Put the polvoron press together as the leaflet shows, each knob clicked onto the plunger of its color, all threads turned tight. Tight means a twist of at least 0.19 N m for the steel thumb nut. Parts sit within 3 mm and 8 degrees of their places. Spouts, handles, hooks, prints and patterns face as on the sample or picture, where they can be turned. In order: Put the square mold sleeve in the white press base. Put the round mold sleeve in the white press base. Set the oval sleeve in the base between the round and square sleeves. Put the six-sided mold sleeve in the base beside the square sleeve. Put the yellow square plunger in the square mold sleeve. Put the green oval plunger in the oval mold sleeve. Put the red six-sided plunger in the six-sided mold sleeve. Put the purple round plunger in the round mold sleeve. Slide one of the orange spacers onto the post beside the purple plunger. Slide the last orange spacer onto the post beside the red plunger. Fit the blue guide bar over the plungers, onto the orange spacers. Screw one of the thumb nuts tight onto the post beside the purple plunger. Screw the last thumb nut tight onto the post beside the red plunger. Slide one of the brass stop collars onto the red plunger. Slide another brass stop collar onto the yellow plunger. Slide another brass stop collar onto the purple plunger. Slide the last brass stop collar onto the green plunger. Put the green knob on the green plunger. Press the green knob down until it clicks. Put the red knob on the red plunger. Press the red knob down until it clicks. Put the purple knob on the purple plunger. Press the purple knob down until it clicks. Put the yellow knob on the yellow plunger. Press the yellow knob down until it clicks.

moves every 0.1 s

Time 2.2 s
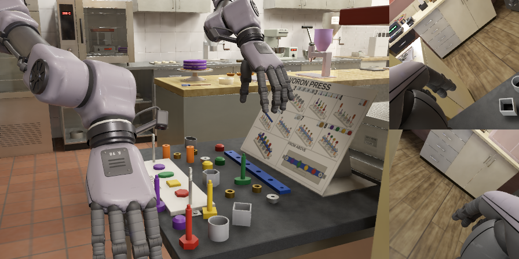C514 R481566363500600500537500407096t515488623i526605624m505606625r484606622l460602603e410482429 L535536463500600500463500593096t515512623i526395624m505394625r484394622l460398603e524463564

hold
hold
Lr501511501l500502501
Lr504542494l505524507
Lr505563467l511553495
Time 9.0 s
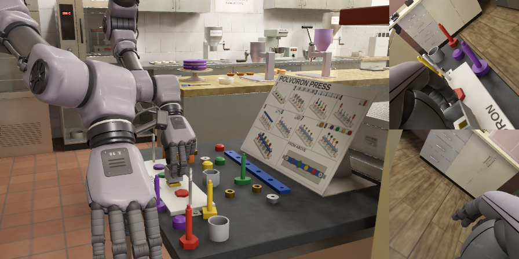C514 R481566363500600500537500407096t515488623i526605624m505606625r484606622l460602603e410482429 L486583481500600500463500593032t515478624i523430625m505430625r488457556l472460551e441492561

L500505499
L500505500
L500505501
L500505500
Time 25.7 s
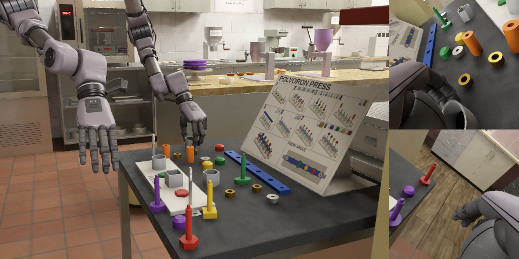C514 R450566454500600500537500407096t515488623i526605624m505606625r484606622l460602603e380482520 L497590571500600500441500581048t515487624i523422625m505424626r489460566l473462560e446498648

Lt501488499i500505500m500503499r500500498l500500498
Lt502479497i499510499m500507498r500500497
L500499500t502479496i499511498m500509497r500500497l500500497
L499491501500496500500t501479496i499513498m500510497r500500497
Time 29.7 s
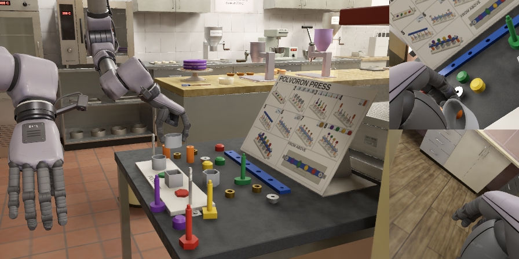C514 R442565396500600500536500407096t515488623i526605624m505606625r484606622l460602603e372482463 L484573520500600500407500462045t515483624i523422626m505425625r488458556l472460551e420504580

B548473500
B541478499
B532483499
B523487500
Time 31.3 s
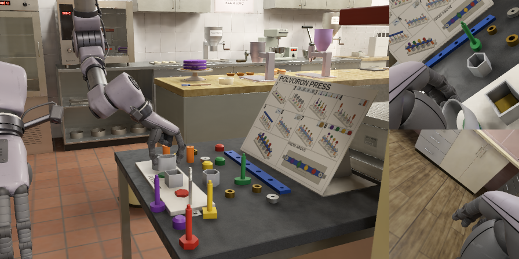C514 R438566373500600500536500407096t515488623i526605624m505606625r484606622l460602603e368482440 L480583497500600500407500462044t514483624i523422626m505425626r488457556l472460550e418505554

hold
hold
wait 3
L499501500500501500500
L498502500501502500500
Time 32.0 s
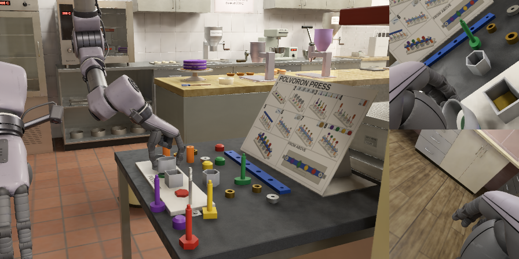C514 R438566373500600500536500407096t515488623i526605624m505606625r484606622l460602603e368482440 L480583497500600500407500462044t514483624i523422626m505425626r488457556l472460550e418505553

L498504501
L499505500
L500505500
L500505500
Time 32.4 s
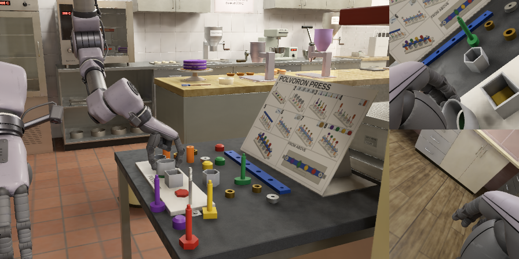C514 R438566373500600500536500407096t515488623i526605624m505606625r484606622l460602603e368482440 L480585497500600501407500463044t514483624i523422626m505425626r488457556l472460550e417506552

L500505500
L500505500
L500505500
L500504500
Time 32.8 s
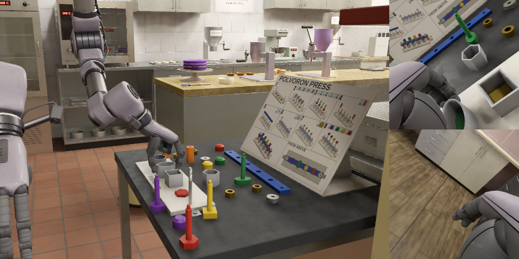C514 R438566373500600500536500407096t515488623i526605624m505606625r484606622l460602603e368482440 L480587497500600501407501463044t514484624i523422626m505426626r488457556l472460550e417506551

hold
L500500500
L500500501t503479496m500509497
hold
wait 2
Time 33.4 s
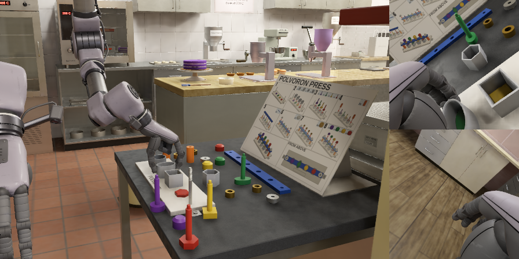C514 R438566373500600500536500407096t515488623i526605624m505606625r484606622l460602603e368482440 L480587497500600501407500463044t515484624i523423625m505426625r488457556l472460550e417506551

hold
L500499501t502483497i499510498m500507498
Lt501494499i500504499m500503499
L500499500t499500500i500499500m500499500
Lt499500500
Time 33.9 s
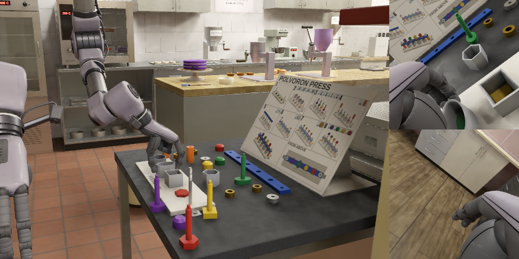C514 R438566373500600500536500407096t515488623i526605624m505606625r484606622l460602603e368482440 L480587498500600501407500463047t515486624i523422625m505425625r488457556l472460550e417506552

Lt499500500i500499500m500499500
Li500499500m500499500
L500499500t500502500i500497500m500497500
L500497500t501506500i501494500m500492500r500501502l500501502
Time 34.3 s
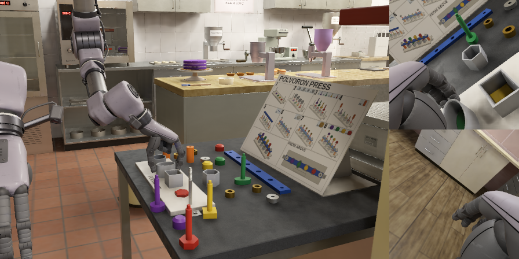C514 R438566373500600500536500407096t515488623i526605624m505606625r484606622l460602603e368482440 L480587497500600501407500463050t515487624i524420625m505423626r488457556l472460550e417506552

L500486500t501509500i501492500m500489500r500501505l500501504
L502476500t500506500r500501506l500501505
L511476498500499500500i500498500r500501505l500501505
L522482494500498500500r500501505l500501504
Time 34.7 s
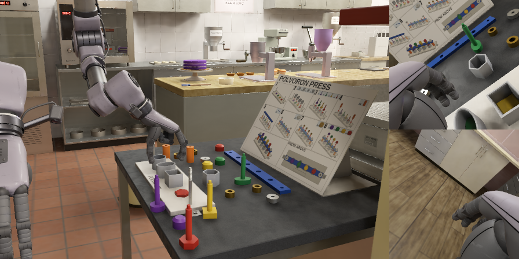C514 R438566373500600500536500407096t515488623i526605624m505606625r484606622l460602603e368482440 L481579497500600501407500463066t515494624i524412625m505413626r488458562l473461556e418505554

L536490490500496500500r500502504l500501503
L548497488499495500500r500501503l500501502
L553502487500495500500
L551506488500495500500
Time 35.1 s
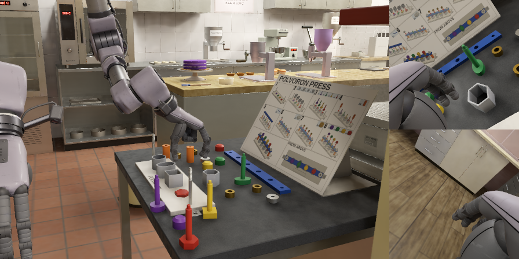C514 R438566373500600500536500407096t515488623i526605624m505606625r484606622l460602603e368482440 L500577493500600500410500457067t515494624i524413625m505412626r489460566l473462559e435506549

L537512490l500500501
L524516494500498500500
L510513498
hold
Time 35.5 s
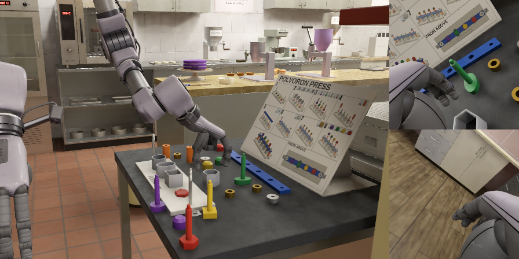C514 R438566373500600500536500407096t515488623i526605624m505606625r484606622l460602603e368482440 L511582490499600500411499454067t515494624i524413625m505412626r489460566l473462560e444507541

hold
L499500500
Lt500498500i500502500m500502500
L500501500t500495500i500505500m500505500
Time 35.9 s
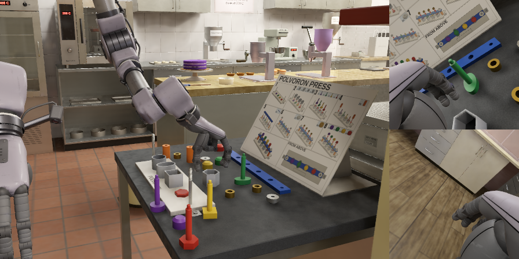C514 R438566373500600500536500407096t515488623i526605624m505606625r484606622l460602603e368482440 L511583490500600500411500454066t515494624i524413625m505413626r489460566l473462560e443507541

L500503500t500495500
L500507500t500495500i500505500m500505500
L499512500t500498500i500501500m500501500
L499513500t500492500i500504500m500504499r500500499l500500499
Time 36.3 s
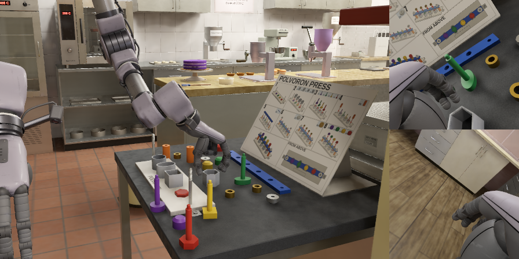C514 R438566373500600500536500407096t515488623i526605624m505606625r484606622l460602603e368482440 L511586490499600500411500454055t515488624i524419625m505418626r489460566l473462560e443507539

L500512500t500498500i500501500m500501500r500500501l500501500
L501510500t500494500i500504500m500504500r500500499l500500499
L500507500t500502500i500499500m500499500r500500501l500500501
Li500499500m500499500
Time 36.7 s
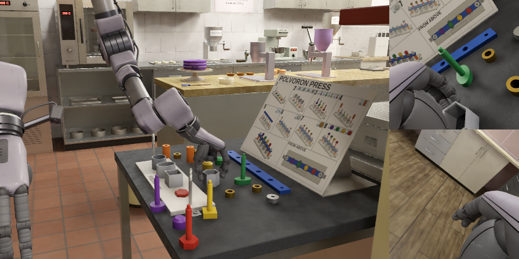C514 R438566373500600500536500407096t515488623i526605624m505606625r484606622l460602603e368482440 L511590490500600500411500454049t515484624i523421625m505420625r489460566l473463560e443508537

L500501500
hold
Ll500500499
Lt500498500i500502500m500502500
Lt500495500i500505500m500505500
Lm500505500
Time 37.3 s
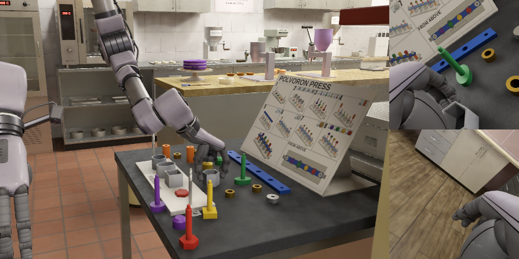C514 R438566373500600500536500407096t515488623i526605624m505606625r484606622l460602603e368482440 L511590490500600500411500454048t515485624i523422625m505422625r489460567l473462559e443508537

Lt500495500i500505500m500505500
Lt500496500i500505500m500505500
Lt500496500i500505500m500505500
Lt500496500i500505500m500505500
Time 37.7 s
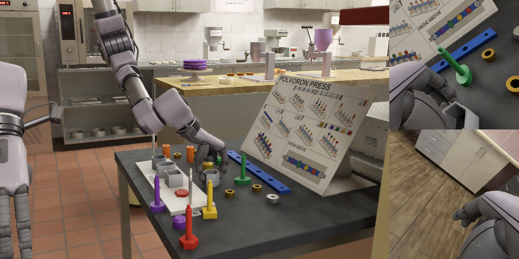C514 R438566373500600500536500407096t515488623i526605624m505606625r484606622l460602603e368482440 L511590490500600500411500454037t515480625i523428626m505428626r489460567l473463559e443508537

Lt500496499i500502499m500501499r500500499
Lt501488498i500505499m500504498r500500497l500500498
Lt502481495i499508498m500507497
Lt502480495i499509498m500509497r500500497l500500497
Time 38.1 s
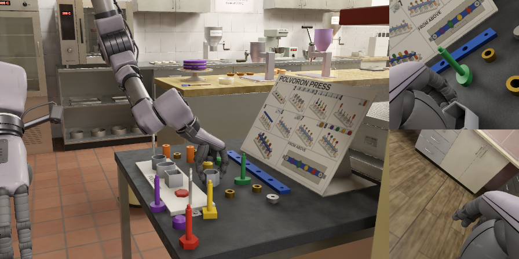C514 R438566373500600500536500407096t515488623i526605624m505606625r484606622l460602603e368482440 L511590490500600500411500454035t515478624i523428625m505428625r489460564l473462557e443508537

Lt502480495i499511498m500510497r500500497
Lr500500497l500500498
Lr500500497l500500498
Lr500500497l500500498
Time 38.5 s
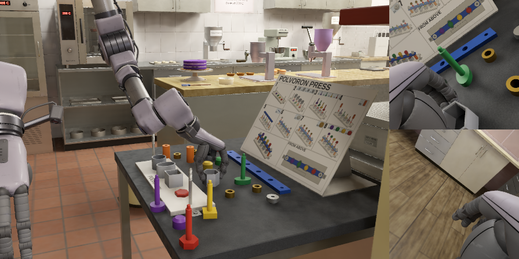C514 R438566373500600500536500407096t515488623i526605624m505606625r484606622l460602603e368482440 L511590490500600500411500454034t515478624i523429625m505429625r489460560l473462555e443508537

L500498499
L497489496r500499497l500499498
L493481492500501500500
L484482480500503500500
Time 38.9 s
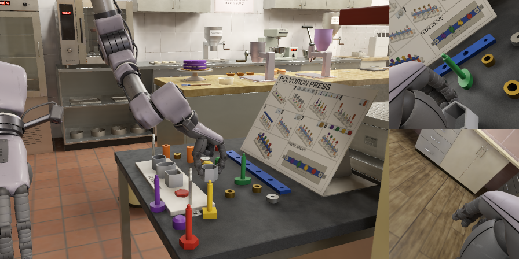C514 R438566373500600500536500407096t515488623i526605624m505606625r484606622l460602603e368482440 L509585487500600500411500455034t515478624i523429625m505429625r488459557l473462553e442508538

L475489469500504500500t501481495r500499499l500499499
L468495459500505500500
L468499459500506500500
L473500466500505500500r500499500l500499499
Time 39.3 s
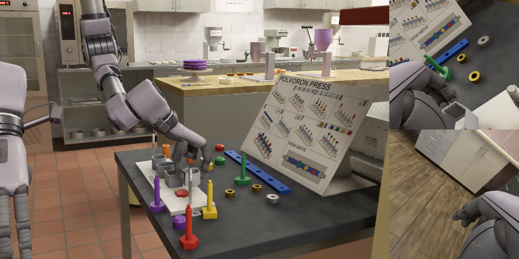C514 R438566373500600500536500407096t515488623i526605624m505606625r484606622l460602603e368482440 L496583471500600500408500462034t514478624i523429625m505429625r488458556l472461552e432510529

L480500474499504500500
L489500486
hold
L500500500
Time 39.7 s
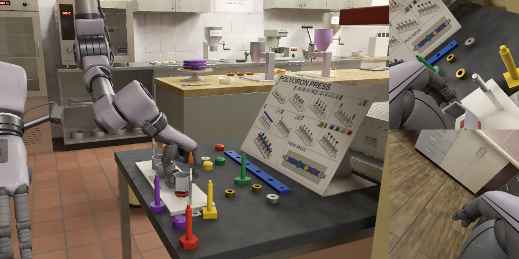C514 R438566373500600500536500407096t515488623i526605624m505606625r484606622l460602603e368482440 L492583466500600500407500464034t514478624i523429625m505429625r488457556l472460551e428511524

hold
hold
L501502501500499499500
L501503501499498499500
L500505501
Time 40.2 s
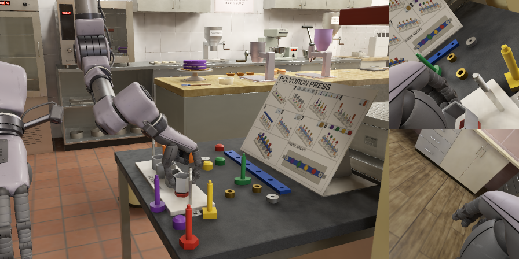C514 R438566373500600500536500407096t515488623i526605624m505606625r484606622l460602603e368482440 L492584466501600499407500463034t514478624i523429625m505429625r488457556l472460551e428511524

L500505501
L500505500t503480495
L500505499
L500505500
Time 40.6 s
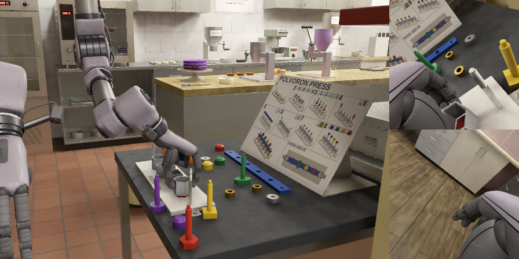C514 R438566373500600500536500407096t515488623i526605624m505606625r484606622l460602603e368482440 L492586466501600499407500462034t515478624i523429625m505429625r488457556l472460551e428511523

L500505500
L501504500
L500504500
L500500500
hold
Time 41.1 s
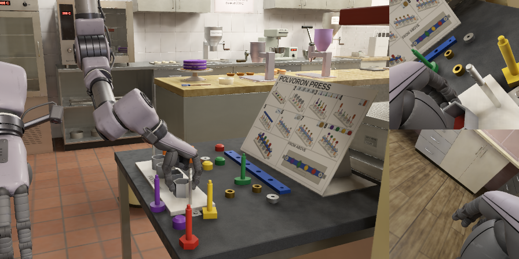C514 R438566373500600500536500407096t515488623i526605624m505606625r484606622l460602603e368482440 L492587466501600499407500462034t515478624i523429625m505429625r488457556l472460551e428511523

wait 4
Lt502481496m500509498
L500499501t501491498i500505499m500504499
Lt500500499i500499500m500500499
L500499500t500501500m500499500
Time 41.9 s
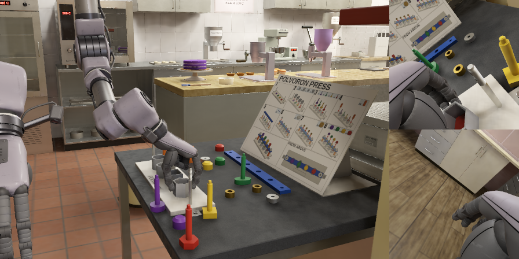C514 R438566373500600500536500407096t515488623i526605624m505606625r484606622l460602603e368482440 L492587466501600499407500462037t515480624i523428626m505428625r488457556l472460551e428511523

Li500499500m500499500
Lt500500501i500499500m500499500
Lt500501500i500498500m500498500
L500499500t500505500i501495500m500495500r500500501l500500501
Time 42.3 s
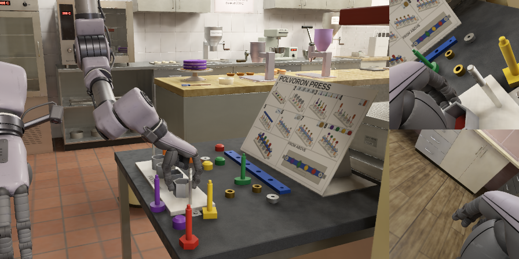C514 R438566373500600500536500407096t515488623i526605624m505606625r484606622l460602603e368482440 L492587466501600499407500462040t515481624i523426626m505426625r488457556l472460551e428511523

L500497500t500506500i501493500m500494500r500502505l500501504
L500486500m500495500r500503506l501502505
L501473499t500502500r500502507l501502506
L503463496500501500500
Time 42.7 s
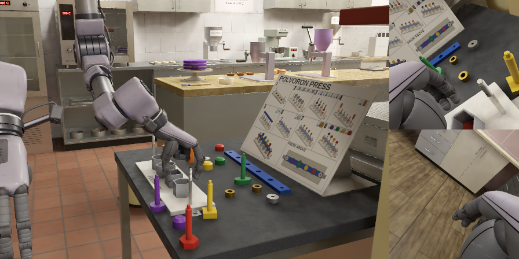C514 R438566373500600500536500407096t515488623i526605624m505606625r484606622l460602603e368482440 L492579466501600499407500463051t515487624i523420626m505420625r489460563l473462557e427511525

L507459490501502500500r500500503l500500503
L514466480501505500500r500500502
L522477469501507500500l500500501
L526490463501509500500
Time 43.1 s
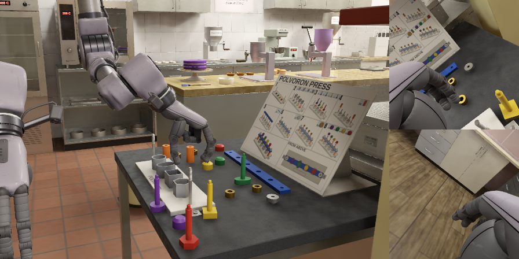C514 R438566373500600500536500407096t515488623i526605624m505606625r484606622l460602603e368482440 L499566456501600500405501470052t515487624i524420626m505420625r489460566l473462559e432511521

L527498460500510501500
L522507468500508500500
L515512479500505500500
L506510490
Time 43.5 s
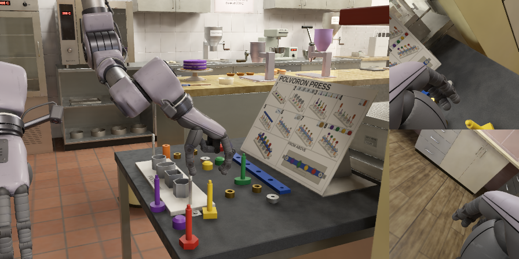C514 R438566373500600500536500407096t515488623i526605624m505606625r484606622l460602603e368482440 L507569444500600500402500480052t515487624i524420626m505420625r489460566l473462559e439509508

hold
hold
hold
L500501500t500496500i500504500m500503500
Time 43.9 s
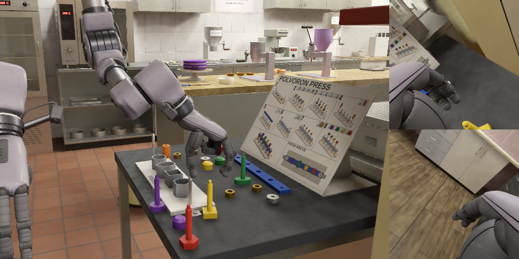C514 R438566373500600500536500407096t515488623i526605624m505606625r484606622l460602603e368482440 L507570444500600500402500480051t515487624i524420626m505420625r489460566l473462559e439508508

L500502500t500493500i499507500m500507500
L500503500t500490500i499510500m500510500
L500504500t500489500m500510500
L500510500t500496500i499506500m500505500
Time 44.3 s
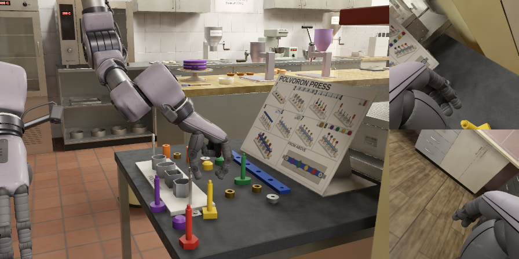C514 R438566373500600500536500407096t515488623i526605624m505606625r484606622l460602603e368482440 L508571444500600500402500480030t515475624i523430626m505431625r489460566l473462559e439508507

L500515500t500497500i500504500m500504500
L500519500t500498500m500501500
L500518500t501491498i500505499m500504499r500500498l500500499
L500518500t500498500i500501500m500501500r500500501l500500501
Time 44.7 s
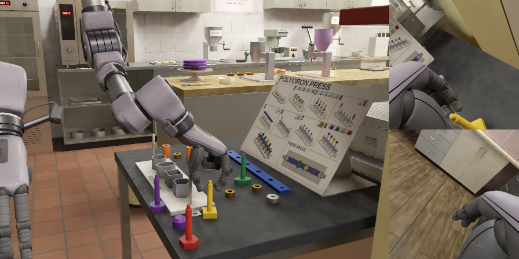C514 R438566373500600500536500407096t515488623i526605624m505606625r484606622l460602603e368482440 L508579444500600500402500480020t515470624i522435625m505435625r489460565l473462559e440508505

L499515500r500500501l500500501
L500511500m500499501r500500501
L500508500
Lt500501500
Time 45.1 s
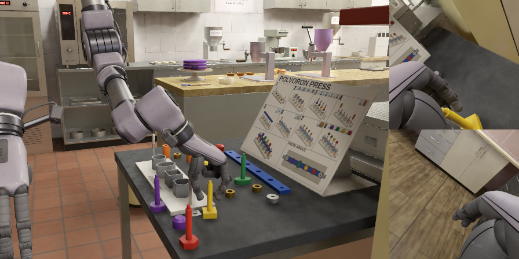C514 R438566373500600500536500407096t515488623i526605624m505606625r484606622l460602603e368482440 L507584444500600500402500480023t515472624i522434626m505434626r489460566l473462560e440507503

hold
L500500500
hold
Lt500498500i500503500m500502500
Lt500495500i499506500m500506500
Lt500495500
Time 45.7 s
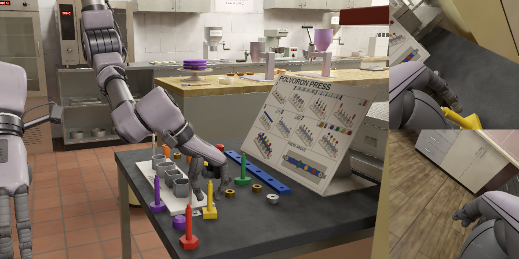C514 R438566373500600500536500407096t515488623i526605624m505606625r484606622l460602603e368482440 L507584444500600500402500480019t515471624i522437626m505436626r489460566l473462560e440507503

Lt500495500i499506500m500506500
Lt500495500i499506500m500506500
Lt500496500i499506500m500506500
Lt500495500i500505500m500506500
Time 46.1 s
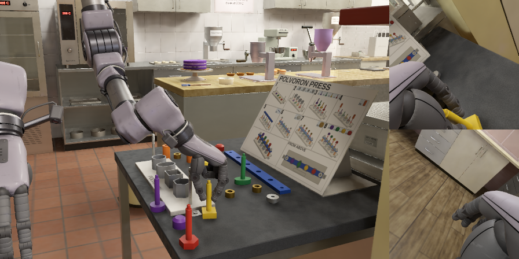C514 R438566373500600500536500407096t515488623i526605624m505606625r484606622l460602603e368482440 L507584444500600500402500480007t515466625i521443626m505444626r489460566l473462560e440507503

Lt500499499i500503499m500501499
Lt501491497i499506497m500503497r500500499l500500499
Lt502484494i499509496m500506496r500500497l500500497
Lt502485495m500505498
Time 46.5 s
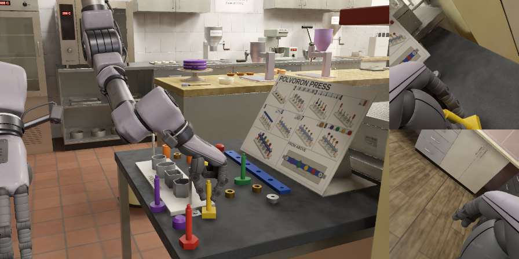C514 R438566373500600500536500407096t515488623i526605624m505606625r484606622l460602603e368482440 L507584444500600500402500480003t514464624i521444626m505447624r489460565l473462559e440507503

Lr500500497l500500497
Li499509497r500500497l500500498
Lr500500497l500500498
Lr500500497l500500498
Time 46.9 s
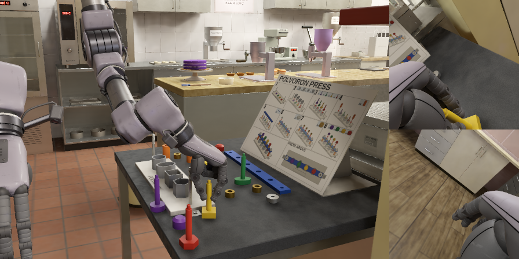C514 R438566373500600500536500407096t515488623i526605624m505606625r484606622l460602603e368482440 L507584444500600500402500480003t514464624i521444626m505447624r489460561l473462556e440507503

L500498500
L500487500r500499497l500499498
L499473501
L498459503500499500500
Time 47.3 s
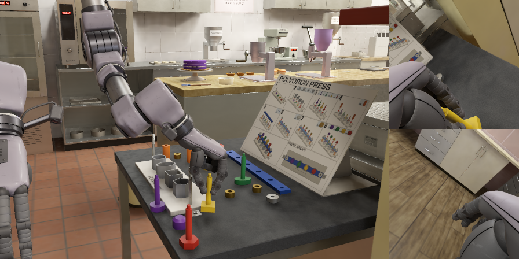C514 R438566373500600500536500407096t515488623i526605624m505606625r484606622l460602603e368482440 L507578444500600500402500480003t514464624i521444626m505447625r488459558l473461553e440508506

L496452507500498500500t503486495i499510496r500499499l500499498
L493451513500495500500t503484495i499511496m500505498r500499499
L488454521501493500500t503482493i499512495m500506497r500499499
L482471530501490500500t504481493r500499499l500499499
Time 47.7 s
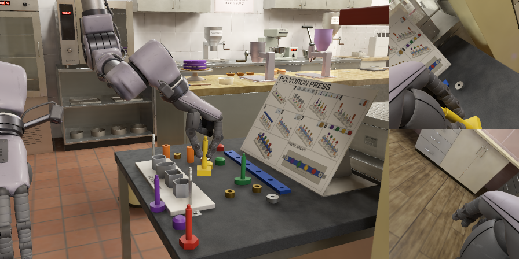C514 R438566373500600500536500407096t515488623i526605624m505606625r484606622l460602603e368482440 L504558450501600500403500474002t514463624i521444626m505447625r488458556l472461551e437510514

L477487538500487501500i499513495
L475506543500485501500
L475518543501485500500
L476527541501486500500
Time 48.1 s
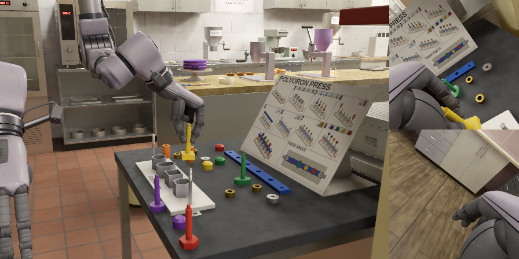C514 R438566373500600500536500407096t515488623i526605624m505606625r484606622l460602603e368482440 L496557464500600499409500458002t515463624i521444626m505447624r488457556l472460551e430511526

L478529538500487500500t503487496i499510496m500503499
L482526532500489500500
L486521524501492500500
L493511512501496500500
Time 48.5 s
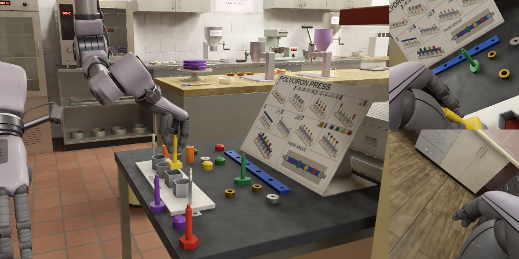C514 R438566373500600500536500407096t515488623i526605624m505606625r484606622l460602603e368482440 L487569480501600500419500442003t515463624i521444626m505447625r488457556l472460551e424510535

hold
hold
L501500499500500501500
hold
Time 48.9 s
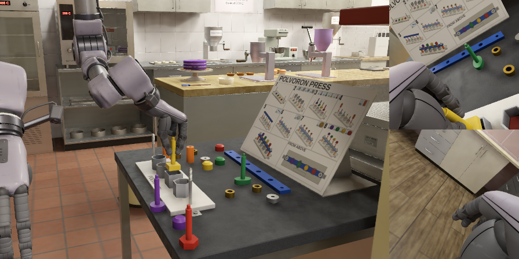C514 R438566373500600500536500407096t515488623i526605624m505606625r484606622l460602603e368482440 L486570481500600500420500441003t515463624i521444626m505447625r488457556l472460551e424510535

hold
hold
L500501501500501499500
L501503501
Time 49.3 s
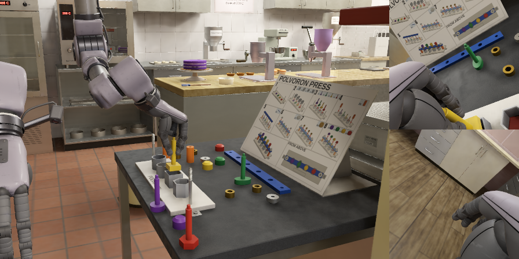C514 R438566373500600500536500407096t515488623i526605624m505606625r484606622l460602603e368482440 L486570481500600500419501441003t515463624i521444626m505447625r488457556l472460551e424510535

L500505501500501499500
L500505500
L500506500
L500506500
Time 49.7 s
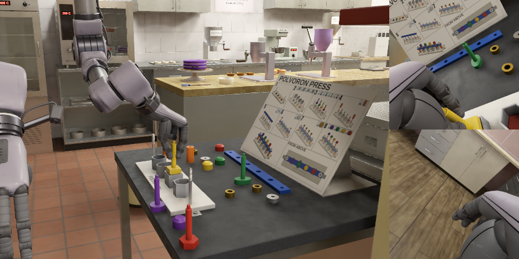C514 R438566373500600500536500407096t515488623i526605624m505606625r484606622l460602603e368482440 L486572481501600500419501442003t515463624i521444626m505447625r488457556l472460551e423510535

L500505500
L500505500
L500505500
L500505500
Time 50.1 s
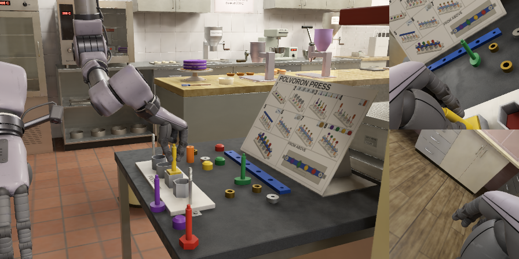C514 R438566373500600500536500407096t515488623i526605624m505606625r484606622l460602603e368482440 L486574481501600500419501442003t515463624i521444626m505447625r488457556l472460551e423510535

L500505500
L500505500
L500505500t502487495m500502499
L500505500
